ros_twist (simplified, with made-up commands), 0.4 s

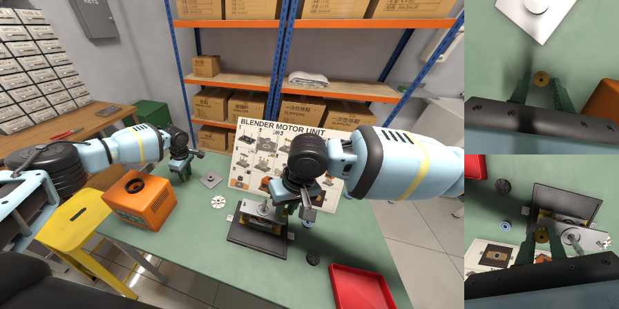R 448 -83 936, 0 0 -100, -35 94 0, 24. L 607 312 823, -1 0 -100, -99 10 1, 38. Base. Head 12 40. Camera 188 17 1344, 75 15 -64, 20 -98 0

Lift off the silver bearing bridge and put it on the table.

right_twist: {linear: {x: 0.000, y: 0.001, z: 0.028}, angular: {x: 0.00, y: 0.00, z: -1.20}}
right_gripper: {position: 0.014}
left_twist: {linear: {x: -0.041, y: -0.086, z: 0.159}, angular: {x: 0.00, y: 0.00, z: 0.00}}
left_gripper: {position: 0.041}
cmd_vel: {linear: {x: 0.000, y: 0.000}, angular: {z: 0.000}}
head: {pan: 0.00, tilt: 0.00}
